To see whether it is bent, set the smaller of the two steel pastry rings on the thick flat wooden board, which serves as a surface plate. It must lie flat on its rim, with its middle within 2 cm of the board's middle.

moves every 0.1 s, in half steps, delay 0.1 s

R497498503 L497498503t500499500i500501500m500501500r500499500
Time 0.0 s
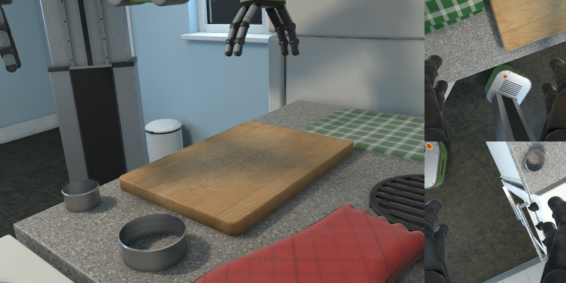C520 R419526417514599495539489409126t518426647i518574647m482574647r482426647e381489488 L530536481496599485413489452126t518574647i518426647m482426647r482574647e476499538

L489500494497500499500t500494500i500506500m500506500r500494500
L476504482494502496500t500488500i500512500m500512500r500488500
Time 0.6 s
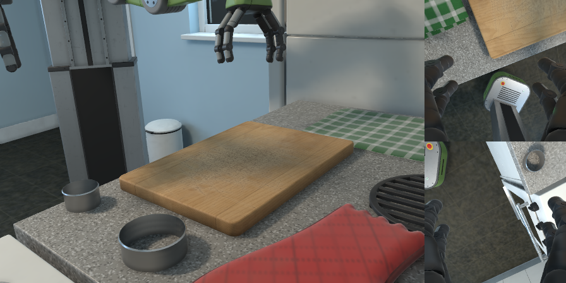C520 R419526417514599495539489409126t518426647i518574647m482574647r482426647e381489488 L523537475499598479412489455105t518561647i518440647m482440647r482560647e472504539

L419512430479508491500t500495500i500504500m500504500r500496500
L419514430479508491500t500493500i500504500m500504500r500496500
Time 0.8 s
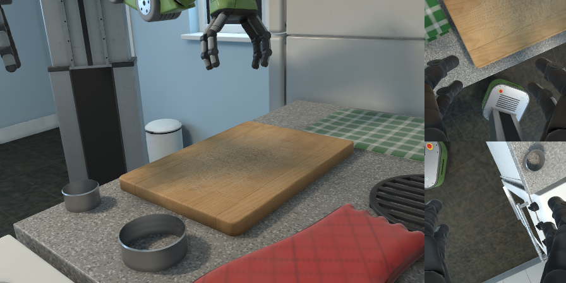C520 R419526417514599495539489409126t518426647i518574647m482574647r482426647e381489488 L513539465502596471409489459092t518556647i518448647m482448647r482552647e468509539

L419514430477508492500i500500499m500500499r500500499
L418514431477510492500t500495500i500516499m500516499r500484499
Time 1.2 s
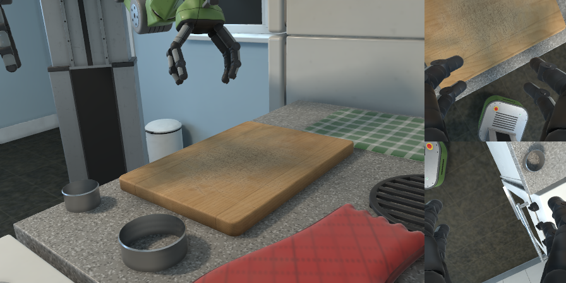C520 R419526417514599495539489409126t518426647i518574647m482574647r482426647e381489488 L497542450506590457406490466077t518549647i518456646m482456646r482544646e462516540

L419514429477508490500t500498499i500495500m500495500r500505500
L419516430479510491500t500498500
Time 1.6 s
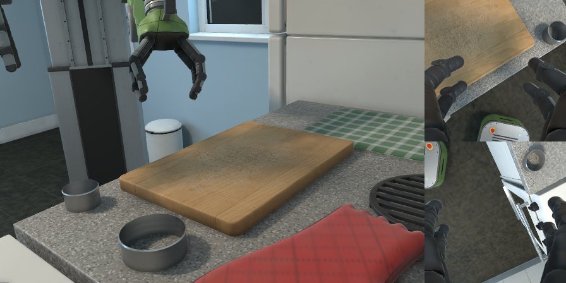C520 R419526417514599495539489409126t518426647i518574647m482574647r482426647e381489488 L481545435509583445404492473079t518548646i518453646m482453646r482547646e458522540

L422518427477508490500
L422520427477510492500
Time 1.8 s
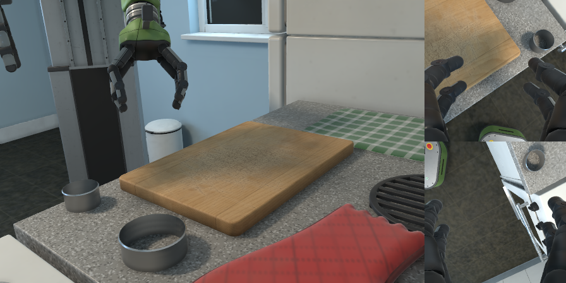C520 R419526417514599495539489409126t518426647i518574647m482574647r482426647e381489488 L473547427510578438403494476080t518548647i518453646m482453646r482548646e456524538

L424524426477510492500
L428526425477510490500
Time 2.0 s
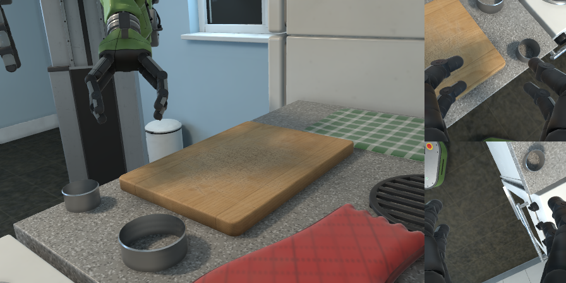C520 R419526417514599495539489409126t518426647i518574647m482574647r482426647e381489488 L467549421510575434402495479080t518548647i518453646m482453646r482548646e454525536

L435526431479508491500
L445526440482508492500
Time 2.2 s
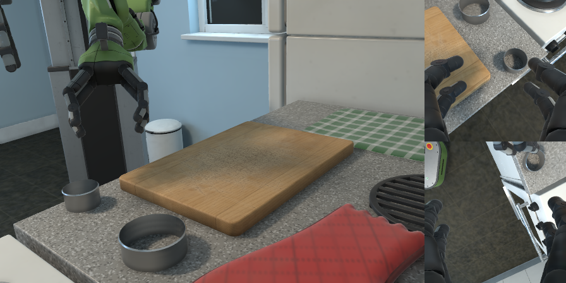C520 R419526417514599495539489409126t518426647i518574647m482574647r482426647e381489488 L460551413510569429402497482080t518548647i518453646m482453646r482548646e453526534

L459522454484506493500
L471516468490504495500
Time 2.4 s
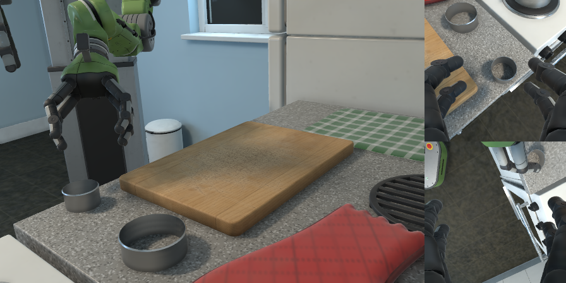C520 R419527417514599495539489409126t518426647i518574647m482574647r482426647e381489488 L453555405510564423401499486080t518548647i518453646m482453646r482548646e451527530

Re501496497 L485508482492502497500e494510485
L495502493
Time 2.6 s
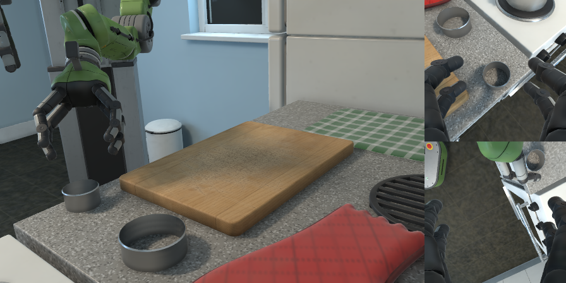C520 R419527417514599495539489409126t518426647i518574647m482574647r482426647e381489488 L450556402510561421401499487080t518548647i518453646m482453646r482548646e450528529

L500502500
hold
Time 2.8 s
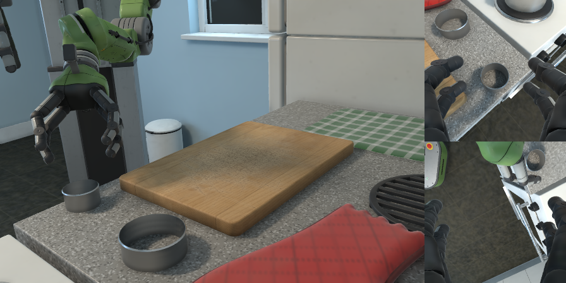C520 R419527417514599495539489409126t518426647i518574647m482574647r482426647e381489489 L450557402511560421401500487080t518548647i518453646m482453646r482548646e450529528

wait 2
L499498503
L500496504
hold
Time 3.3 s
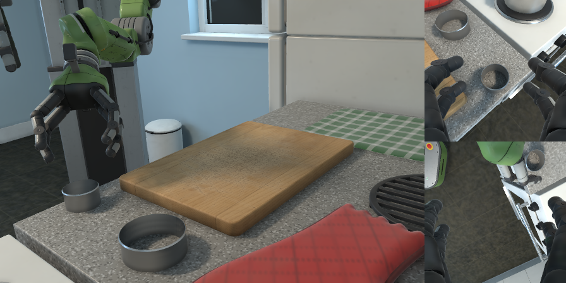C520 R419526417514599495539489409126t518426647i518574647m482574647r482426647e381488489 L450557402511560421401500487080t518548647i518453646m482453646r482548646e450529528

hold
hold
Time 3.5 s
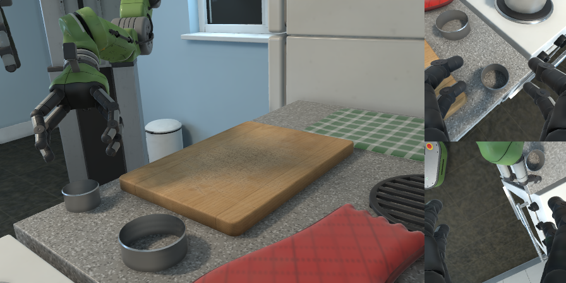C520 R419526417514599495539489409126t518426647i518574647m482574647r482426647e381488489 L450556402511560421401500487080t518548647i518453646m482453646r482548646e450529528

L501510491500504500500t500499500
L502522482500508500500i500501500m500501500r500499500
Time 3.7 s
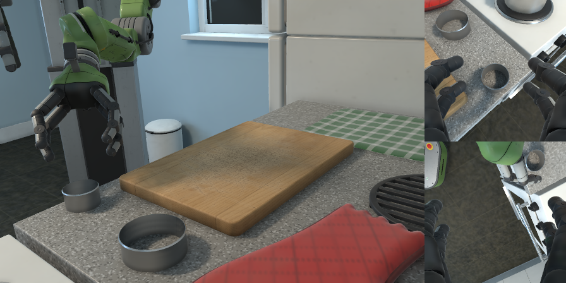C520 R419526417514599495539489409126t518426647i518574647m482574647r482426647e381488489 L450556402510560421401500487080t518548647i518453646m482453646r482548646e450529528

L504536473502512499500t500495500i500507500m500507500r500493500
L504546471502514499500t500498500i500503500m500503500r500497500
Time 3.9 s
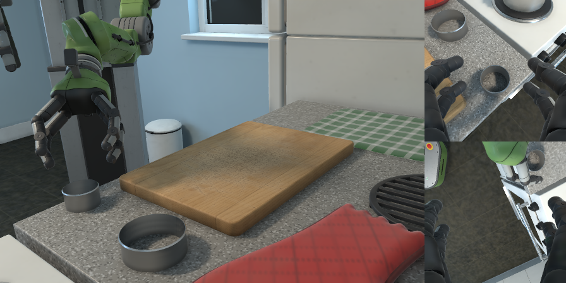C520 R419526417514599495539489409126t518426647i518574647m482574647r482426647e381488489 L450559399508560420400500490079t518548647i518453646m482453646r482547646e450529527

L503542473i500503500m500503500r500497500
L502536482498504501500t500495500i500508500m500508500r500492500
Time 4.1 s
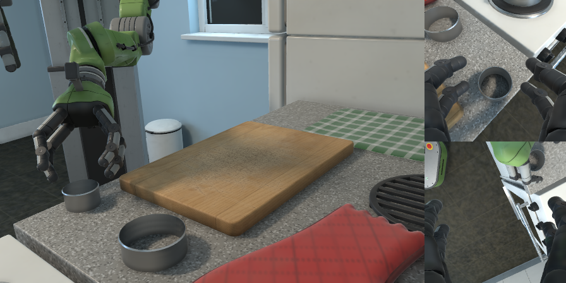C520 R419526417514599495539489409126t518426647i518574647m482574647r482426647e381489489 L451565396504561421400501495073t518545647i518457646m482457646r482544646e451528524

L499524492498502501500t500496500i500503500m500503500r500497500
L499516498t500499500
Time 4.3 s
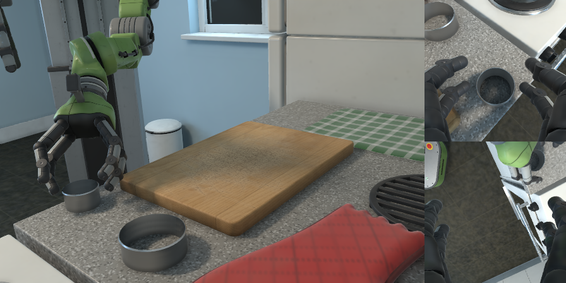C520 R419527417514599495539489409126t518426647i518574647m482574647r482426647e381489489 L451568394503560420400500496067t518543647i518460646m482460646r482540646e451528522

L498508501t500499500
hold
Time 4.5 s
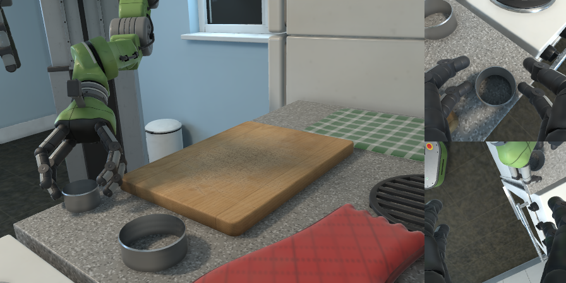C520 R419526417514599495539489409126t518426647i518574647m482574647r482426647e381489489 L451570394503560420400500496066t518542647i518460646m482460646r482540646e451529521

hold
Lt500498500i500503500m500503500r500497500
Lt500495500i500505500m500505500r500495500
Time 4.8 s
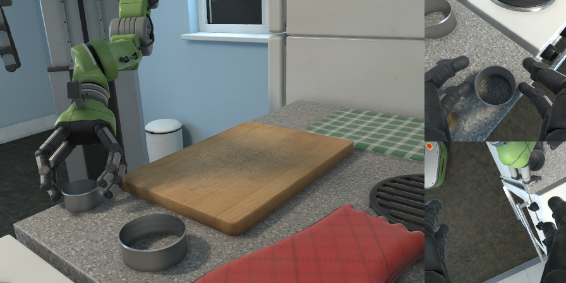C520 R419526417514599495539489409126t518426647i518574647m482574647r482426647e381489489 L451570394503560420400500496065t518541647i518460646m482460646r482540646e451529521

Lt500495500
Lt500495500i500505500m500505500r500495500
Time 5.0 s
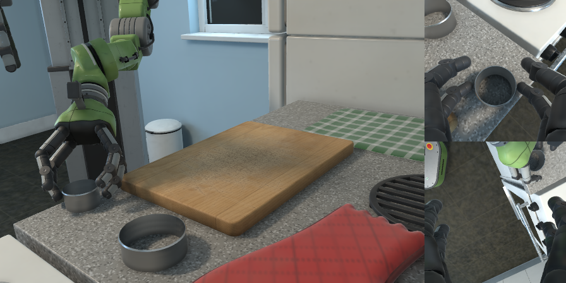C520 R419526417514599495539489409126t518426647i518574647m482574647r482426647e381488489 L451570393503560420400500496059t518538647i518463646m482463646r482537646e451529521

Lt500495500i500505500m500505500r500495500
Lt500498500i500503500m500503500r500497500
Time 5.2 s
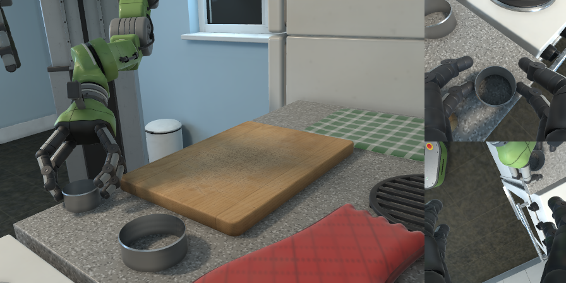C520 R419526417514599495539489409126t518426647i518574647m482574647r482426647e381489489 L451570393503560420400500496054t518535647i518465646m482465646r482535646e451529521

Lt500495499i500508499m500508499r500492499
Lt500492498i500512498m500513498r500487498
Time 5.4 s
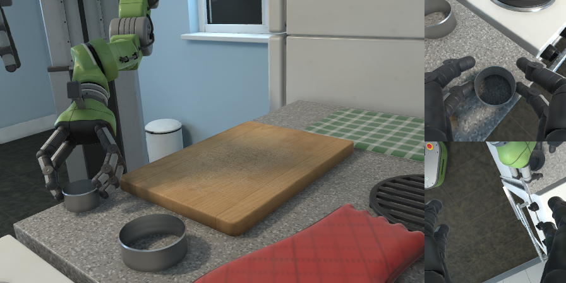C520 R419526417514599495539489409126t518426647i518574647m482574647r482426647e381489489 L451570393503560420400500496050t518533647i518468646m482466646r482534647e451529521

Lt500492498m500514497r500486497
Lt500502501i500496501m500501500r500498500
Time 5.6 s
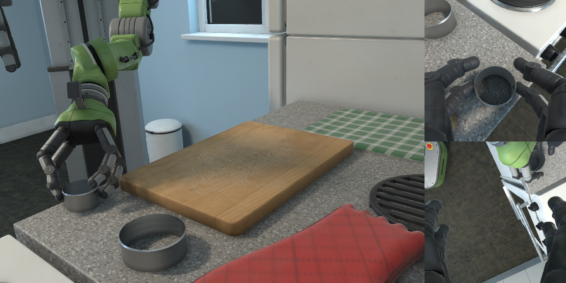C520 R419526417514599495539489409126t518426647i518574647m482574647r482426647e381489489 L451570393503560420400500496041t518530646i518473646m482467646r482533647e451529521

Lm500501500
Lm500502500r500497500
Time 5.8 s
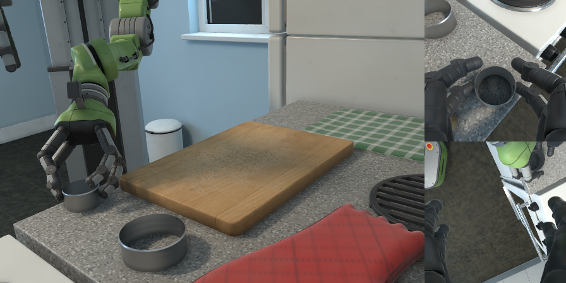C520 R419526417514599495539489409126t518426647i518574647m482574647r482426647e381489489 L451570393503560420400500496039t518529646i518474646m482467647r482534647e451529521

hold
L501496502r500496500
L501484504i500499500m500504500
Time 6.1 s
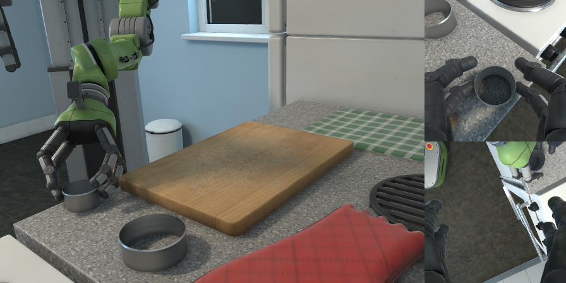C520 R419526417514599495539489409126t518426647i518574647m482574647r482426647e381489489 L451570393503560420400500496046t518531647i518470647m482466647r482534647e451529521

L506470504r500495500
L521456511500496500500m500505500r500495499
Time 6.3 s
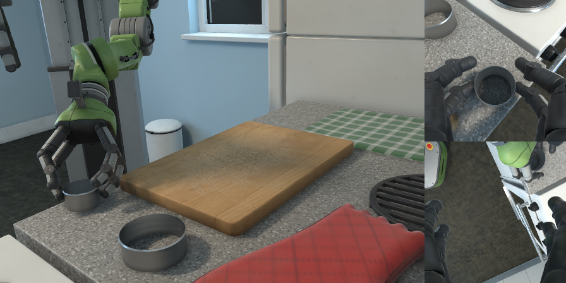C520 R419526417514599495539489409126t518426647i518574647m482574647r482426647e381489489 L451569394503560420400500496046t518531647i518469647m482466647r482534647e451528521

L540452519500490500500
L562456527500484500500m500506499r500494499
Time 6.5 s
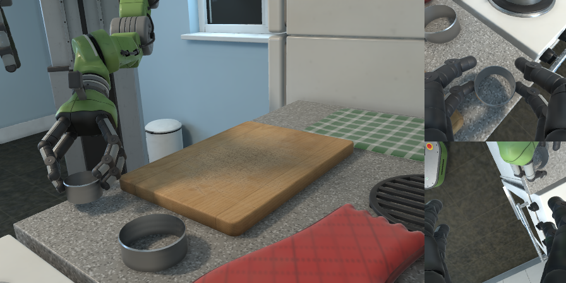C520 R419526417514599495539489409126t518426647i518574647m482574647r482426647e381488489 L453565394504560420400500495047t518531647i518469647m482466647r482533647e452528522

L578466534500480500500
L588476539500478500500r500494499
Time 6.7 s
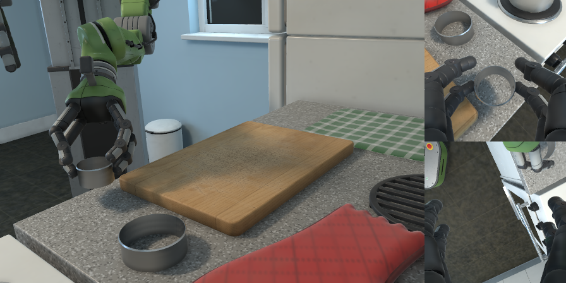C520 R419526417514599495539489409126t518426647i518574647m482574647r482426647e381488489 L459560397508560421400500490047t518531647i518469647m482466647r482533647e453528524

L591484540500476500500m500507499
L592490539500476500500r500493499
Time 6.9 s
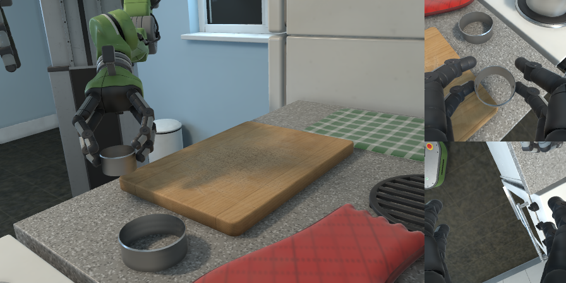C520 R419526417514599495539489409126t518426647i518574647m482574647r482426647e381489489 L468558400513560421401500483047t518531647i518469647m482467647r482533647e455529527

L592494537500476500500
L592496539501476497500m500508499
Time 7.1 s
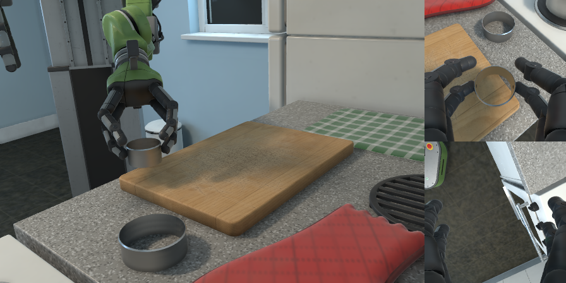C520 R419526417514599495539489409126t518426647i518574647m482574647r482426647e381488489 L478557404520560423403499475047t518531647i518469647m482467647r482533647e456529529

L591498540501476497500
L591502540500476500500m500508498r500492498
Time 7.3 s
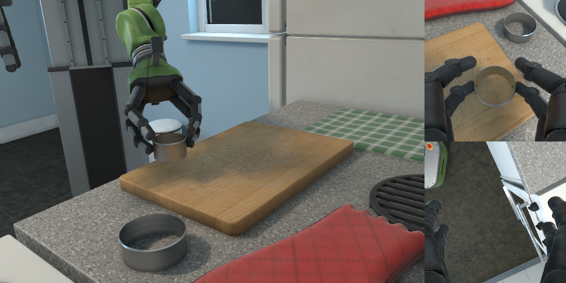C520 R419526417514599495539489409126t518426647i518574647m482574647r482426647e381488489 L487556408526560425406500467047t518531647i518469647m482467647r482533647e457530531

L588506539500476500500m500508498
L580508535500478500500
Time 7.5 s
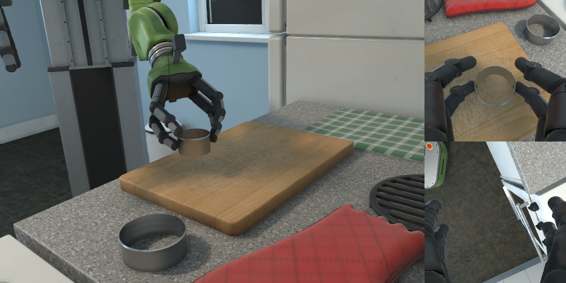C520 R419526417514599495539489409126t518426647i518574647m482574647r482426647e381488489 L497557412532560427409500459047t518531647i518469647m482467647r482533647e459530532

L570512531499482498500m500509498r500491498
L554516524501486497500
